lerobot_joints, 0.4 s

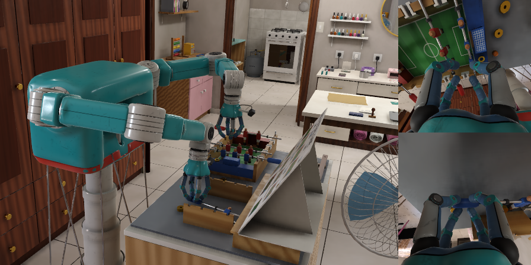R joints 92 24 -93 93 -90 81 -40, 404 -52 44, 2 -20 -98, 60 -78 17, 21, tips 0 -19 121, 20 0 123, 0 16 123, -15 0 122. L joints 77 72 -67 118 -84 89 3, 403 277 155, 0 0 -100, 51 -86 0, 30, tips 0 22 123, 21 0 123, 0 -22 123, -22 0 123. Torso joints 488. Base. Camera 852 -1131 675, -36 87 -33, 92 39 4
{"right_j1.pos": 91.9, "right_j2.pos": 23.5, "right_j3.pos": -92.9, "right_j4.pos": 93.5, "right_j5.pos": -89.8, "right_j6.pos": 81.3, "right_j7.pos": -39.7, "right_grip.pos": 17, "right_thumb_x.pos": 0.0, "right_thumb_y.pos": -18.8, "right_thumb_z.pos": 120.9, "right_index_x.pos": 19.9, "right_index_y.pos": 0.0, "right_index_z.pos": 123.3, "right_middle_x.pos": 0.0, "right_middle_y.pos": 15.9, "right_middle_z.pos": 123.0, "right_ring_x.pos": -15.1, "right_ring_y.pos": 0.0, "right_ring_z.pos": 122.4, "left_j1.pos": 76.5, "left_j2.pos": 71.8, "left_j3.pos": -67.2, "left_j4.pos": 117.6, "left_j5.pos": -84.0, "left_j6.pos": 88.7, "left_j7.pos": 2.7, "left_grip.pos": 24, "left_thumb_x.pos": 0.0, "left_thumb_y.pos": 21.7, "left_thumb_z.pos": 122.9, "left_index_x.pos": 21.5, "left_index_y.pos": 0.0, "left_index_z.pos": 122.6, "left_middle_x.pos": 0.0, "left_middle_y.pos": -21.9, "left_middle_z.pos": 123.2, "left_ring_x.pos": -21.9, "left_ring_y.pos": 0.0, "left_ring_z.pos": 122.9, "t1.pos": 488.2, "forward.pos": 0.0, "left.pos": 0.0, "turn_left.pos": 0.0}

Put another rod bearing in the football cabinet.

{"right_j1.pos": 92.6, "right_j2.pos": 19.2, "right_j3.pos": -92.1, "right_j4.pos": 97.3, "right_j5.pos": -89.0, "right_j6.pos": 82.0, "right_j7.pos": -27.1, "right_grip.pos": 5, "right_thumb_x.pos": 0.0, "right_thumb_y.pos": 3.8, "right_thumb_z.pos": 107.1, "right_index_x.pos": -17.1, "right_index_y.pos": 0.0, "right_index_z.pos": 95.3, "right_middle_x.pos": 0.0, "right_middle_y.pos": -20.0, "right_middle_z.pos": 94.0, "right_ring_x.pos": 17.8, "right_ring_y.pos": 0.0, "right_ring_z.pos": 95.4, "left_j1.pos": 76.5, "left_j2.pos": 71.8, "left_j3.pos": -67.2, "left_j4.pos": 117.6, "left_j5.pos": -84.0, "left_j6.pos": 88.7, "left_j7.pos": 2.8, "left_grip.pos": 24, "left_thumb_x.pos": 0.0, "left_thumb_y.pos": 21.4, "left_thumb_z.pos": 122.9, "left_index_x.pos": 21.2, "left_index_y.pos": 0.0, "left_index_z.pos": 122.5, "left_middle_x.pos": 0.0, "left_middle_y.pos": -21.9, "left_middle_z.pos": 123.1, "left_ring_x.pos": -21.6, "left_ring_y.pos": 0.0, "left_ring_z.pos": 122.9, "t1.pos": 488.2, "forward.pos": 0.1, "left.pos": 0.0, "turn_left.pos": 0.0}
